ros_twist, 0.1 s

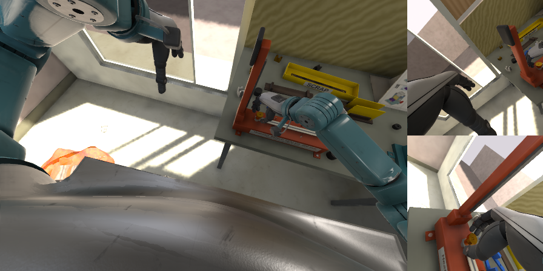R 476 -113 884, 10 6 -99, 83 55 12, 33, tips 15 22 125, 24 69 126, 7 71 126. L 387 158 1107, 0 0 -100, -100 0 0, 96, tips 15 12 123, 21 -106 124, 4 -106 125. Base. Camera 121 14 1360, 42 10 -90, 24 -97 0

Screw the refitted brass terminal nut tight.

right_twist: {linear: {x: 0.002, y: -0.006, z: 0.001}, angular: {x: 0.06, y: -0.06, z: 1.63}}
right_gripper: {position: 0.033}
right_thumb: {thumb_x: 0.000, thumb_y: 0.000, thumb_z: 0.000}
right_index: {index_x: 0.000, index_y: 0.000, index_z: 0.000}
right_middle: {middle_x: 0.000, middle_y: 0.000, middle_z: 0.000}
left_twist: {linear: {x: 0.000, y: 0.000, z: 0.000}, angular: {x: 0.00, y: 0.00, z: 0.00}}
left_gripper: {position: 0.096}
left_thumb: {thumb_x: 0.000, thumb_y: 0.000, thumb_z: 0.000}
left_index: {index_x: 0.000, index_y: 0.000, index_z: 0.000}
left_middle: {middle_x: 0.000, middle_y: 0.000, middle_z: 0.000}
cmd_vel: {linear: {x: 0.000, y: 0.000}, angular: {z: 0.00}}
